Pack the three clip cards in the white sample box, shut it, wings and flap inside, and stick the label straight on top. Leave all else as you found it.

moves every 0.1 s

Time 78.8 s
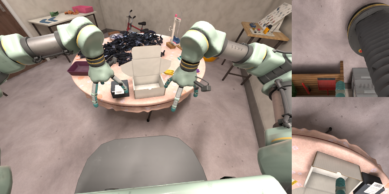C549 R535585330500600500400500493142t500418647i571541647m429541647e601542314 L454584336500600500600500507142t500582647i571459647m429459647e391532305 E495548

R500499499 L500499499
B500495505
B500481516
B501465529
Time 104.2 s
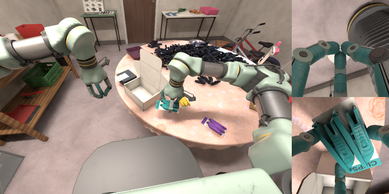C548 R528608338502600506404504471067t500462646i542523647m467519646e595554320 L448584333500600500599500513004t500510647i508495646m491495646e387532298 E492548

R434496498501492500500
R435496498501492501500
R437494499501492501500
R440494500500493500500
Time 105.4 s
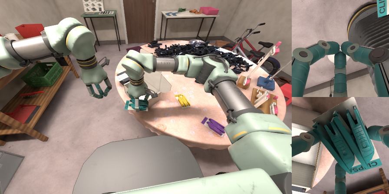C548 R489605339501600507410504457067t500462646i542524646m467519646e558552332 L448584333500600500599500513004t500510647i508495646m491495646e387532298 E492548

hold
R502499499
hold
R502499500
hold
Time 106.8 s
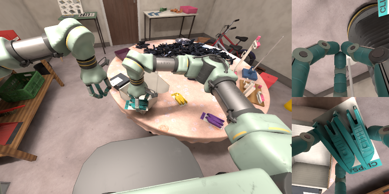C548 R489605339501600507410504457067t500462646i542524646m467519646e558552333 L448584333500600500599500513004t500510647i508495646m491495646e388532295 E492548

B531556426
B529552430
R503498498 B525545440
B518534454
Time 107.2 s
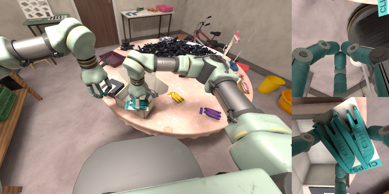C548 R490606339501600507410504457067t500462646i542524646m467519646e560552332 L448584333500600499599500513004t500510647i508495646m491495646e389532295 E492548

B511522471
B505511486
B503511487
B505521474
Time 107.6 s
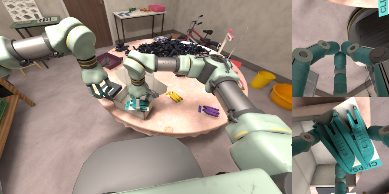C548 R489605339501600507410504457067t500462646i542524646m467519646e558552332 L448583333499600500599501512004t500510647i508495646m491495646e387531297 E492548

B509536456
B513548441
B516557432
B518560427
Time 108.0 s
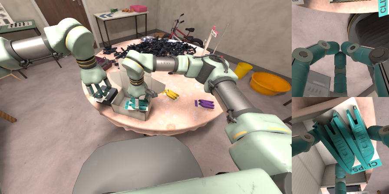C548 R489605339501600507410504457067t500462646i542524646m467519646e558552333 L447584333500600500599500513004t500510647i508495646m491495646e388532295 E492548

B518560427
B516554432
B513546443
B510534457
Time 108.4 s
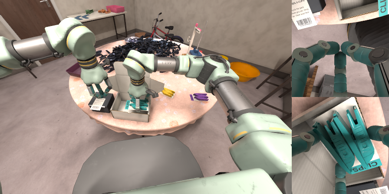C548 R490605339501600507410504457067t500462646i542524646m467519646e560552332 L448584333500600500599500513004t500510647i508495646m491495646e389532296 E492548

B506521474
hold
hold
hold
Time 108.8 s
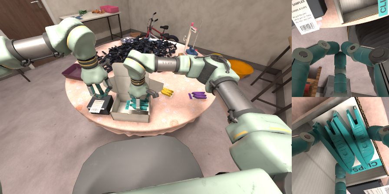C548 R490605339501600507410504457067t500462646i542524646m467519646e559552332 L448583333500600500599500513004t500510647i508495646m491495646e388531298 E492548

hold
hold
hold
hold
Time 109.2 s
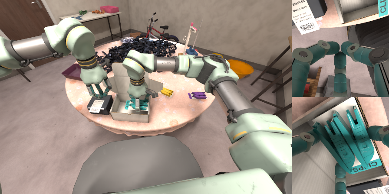C548 R489605339501600507410504457067t500462646i542524646m467519646e559552332 L448584333500600500599500513004t500510647i508495646m491495646e388532298 E492548

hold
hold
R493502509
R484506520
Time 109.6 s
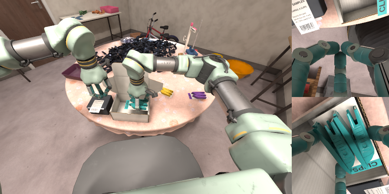C548 R488606340501600507410504457067t500462646i542524646m467519646e558552332 L448584333500600500599500513004t500510647i508495646m491495646e387532298 E492548

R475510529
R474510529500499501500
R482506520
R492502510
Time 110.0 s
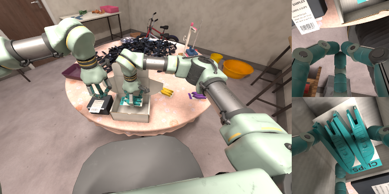C548 R480609349501600506410503456067t500462646i541524646m467520646e549553332 L448584333500600500599500513004t500510647i508495646m491495646e388532298 E492548

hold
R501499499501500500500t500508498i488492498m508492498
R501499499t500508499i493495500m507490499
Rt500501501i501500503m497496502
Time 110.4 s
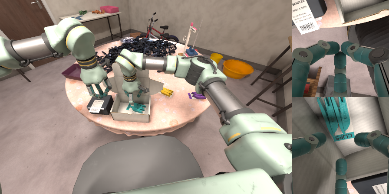C548 R480609350501600507410504456042t500471645i525515644m477514644e548553332 L448584333500600500599500513004t500510647i508495646m491495646e387532298 E492548

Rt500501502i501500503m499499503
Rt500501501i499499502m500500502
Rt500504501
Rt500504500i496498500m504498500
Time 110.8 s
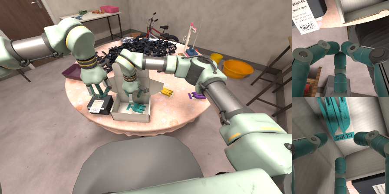C548 R480609350501600507410504456041t500472647i525515646m476514646e548553332 L448584333500600500599500513004t500510647i508495646m491495646e387532298 E492548

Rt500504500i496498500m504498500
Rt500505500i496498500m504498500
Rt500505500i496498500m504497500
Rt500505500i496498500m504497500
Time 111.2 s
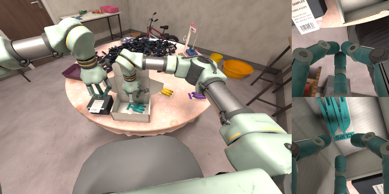C548 R480609350501600507410504456031t500477647i521512647m480511647e549553332 L448584333500600500599500513004t500510647i508495646m491495646e387532298 E492548

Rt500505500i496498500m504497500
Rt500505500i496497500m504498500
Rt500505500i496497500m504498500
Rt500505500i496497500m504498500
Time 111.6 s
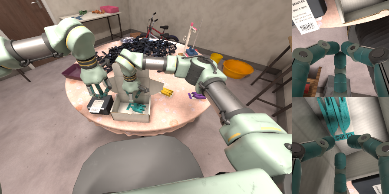C548 R480609350501600507410504456020t500483647i517509647m485509647e549553332 L448584333500600500599500513004t500510647i508495646m491495646e387532298 E492548

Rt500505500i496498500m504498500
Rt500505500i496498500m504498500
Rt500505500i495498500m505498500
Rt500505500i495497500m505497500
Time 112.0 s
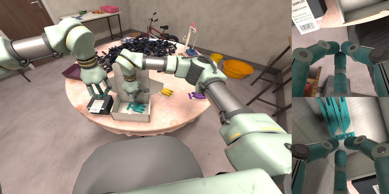C548 R480609350501600507410504456009t500489647i512507647m489507647e549553332 L448584333500600500599500513004t500510647i508495646m491495646e387532298 E492548

Rt500505500i495497500m505497500
Rt500505500i495497500m505497500
R507498497500501500500t500492500i504502500m495503500
R524496491500503500500t500483500i513507500m487507500
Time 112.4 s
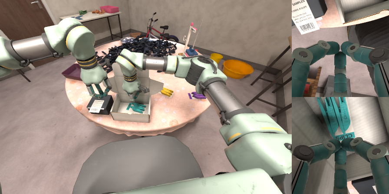C548 R481609350501600507410504457006t500489647i510506647m491506647e549553332 L448584333500600500599500513004t500510647i508495646m491495646e387532298 E492548

R544494484500505500500t500477499i520511499m479512499
R558492480500506500500t500473500i524514500m476514500
R563491479500506500500t500472500i525515500m475515500
R564490480500507500500t500472500i525515500m475514500
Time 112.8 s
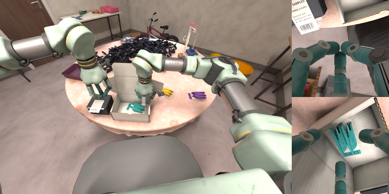C548 R500607343501600507407504463069t500456647i536521647m464521647e566553331 L448584333500600500599500513004t500510647i508495646m491495646e387532298 E492548

R564489482499507500500
R563487485499507500500m489506499
R563486490499507500500
R563485497499507500500
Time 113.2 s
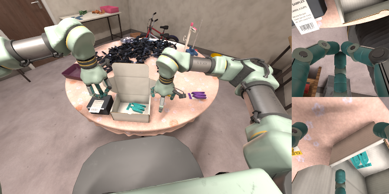C548 R522603338501600507404503471099t500442647i550529647m450529647e587551324 L448584333500600500599500513004t500510647i508495646m491495646e387532298 E492548

R562486506500507499500
R557488520500506499500
R548494534500506499500
R533503548500507500500
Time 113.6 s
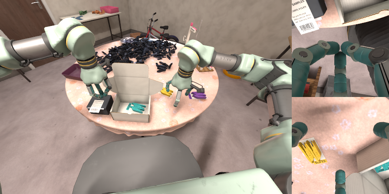C548 R541600346502600506402503478100t500442647i550529647m450529646e603548315 L448583333500600500599500513004t500510647i508495646m491495646e387532298 E492548

R519512556500507500500
R506520559500507500500
R498525559500507499500
R491529557501507499500
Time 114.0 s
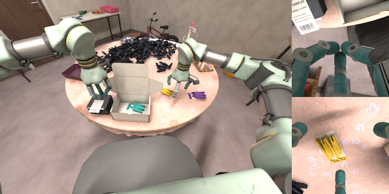C548 R544607366502600505401503487100t500442647i550529647m450529646e599550318 L448584333500600500599500513004t500510647i508495646m491495646e387532298 E492548

R488530555501506499500
R486532552501506500500
R487530548501506500500
R487527541502505500500
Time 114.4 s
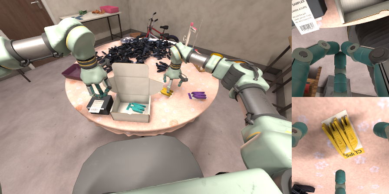C548 R540618385503600505400503494100t500442647i550529647m450529646e584556325 L448584333500600500599500513004t500510647i508495646m491495646e387532298 E492548

R490520531502504499500
R493512517
hold
R498500500
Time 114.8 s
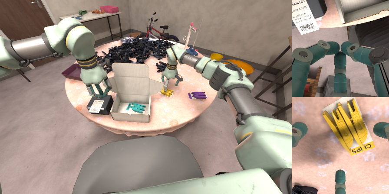C548 R539622391504600506400504497100t500442647i550529647m450529646e574559328 L448584333500600500599500513004t500510647i508495646m491495646e387531298 E492548

hold
hold
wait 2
R499498499
R498498499
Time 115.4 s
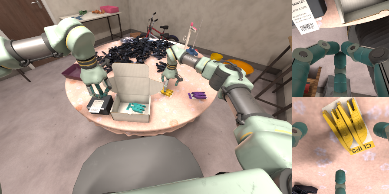C548 R538622391504600506400504497100t500442647i550529647m450529646e574559328 L448584333500600500599500513004t500510647i508495646m491495646e387532298 E492548

hold
hold
hold
R500509498500499500500t500502500i499499500m502499500
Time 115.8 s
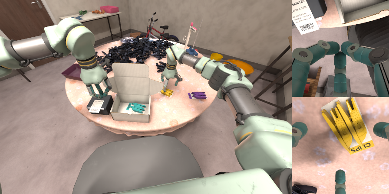C548 R538622391504600506400504497100t500442647i550529647m450529646e574559328 L448584333500600500599500513004t500510647i508495646m491495646e387532298 E492548

R500520497500498500500
R500528497
R500527498
R500523499
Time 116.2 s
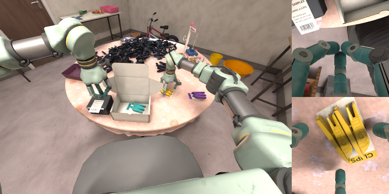C548 R538631391504600506400504495097t500444647i549528647m451528646e573563328 L448584333500600500599500513004t500510647i508495646m491495646e387532298 E492548

R500520498
R500512499
hold
hold
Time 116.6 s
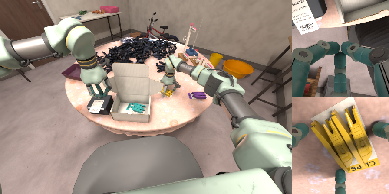C548 R538636391503600506400504495097t500444647i549528646m451528646e572567328 L448584333500600500599500513004t500510647i508495646m491495646e387532298 E492548

Ri499500500
hold
Rt500503500i496498500m504498500
Rt500504500i495497500m505497500
hold
Rt500502500i495497500m505497500
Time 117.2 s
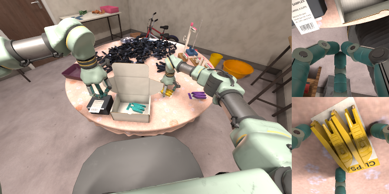C548 R538636391503600506400504495089t500448647i547526646m456526646e572567327 L448584333500600500599500513004t500510647i508495646m491495646e387532298 E492548

Rt500503500i495497500m504497500
Rt500504500i495497501m504497500
Rt500504500i495498501m504497500
Rt500505500i495498500m504498500
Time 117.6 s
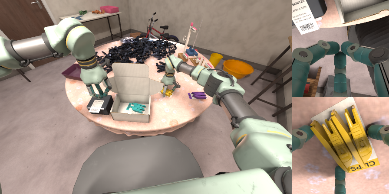C548 R537636391503600506400504495080t500452647i543525647m460522646e572567328 L448584333500600500599500513004t500510647i508495646m491495646e387532298 E492548

Rt500505500m504498500
Rt500505500i496498500m504498500
Rt500505500i500500501m500501500
Rt500505500m500501500
Rt500501500i499500500m501500500
Rt500503499i494497499m506496499
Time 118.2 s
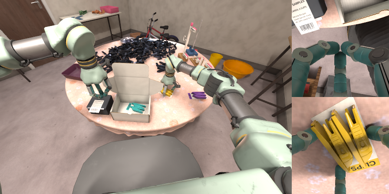C548 R538636391503600506400504495074t500458647i541524647m462522646e572567327 L448584333500600500599500513004t500510647i508495646m491495646e387532298 E492548

Rt500506498i489494498m510494498
Rt500509498i486492498m513493498
R501497498500499500500t500507499m511496498
R501484493500498500500i488493498m509499498
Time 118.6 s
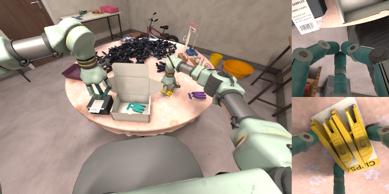C548 R538636391503600506400504495066t500462646i541524646m466516646e572567327 L448584333500600500599500513004t500510647i508495646m491495646e387532298 E492548

R502470487500496500500i488492498m508502499
R503458474501495500500m508503499
R506457461500494500500
R508460450500494500500m508502499
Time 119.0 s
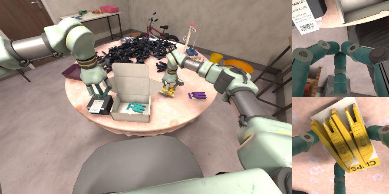C548 R538625384503600507401504490066t500462646i541523646m467518646e582560325 L448584333500600500599500513004t500510647i508495646m491495646e387532298 E492548

R509465445499494501500m508502499
R509472441499493501500
R507476439499493500500
R503480437499493500500
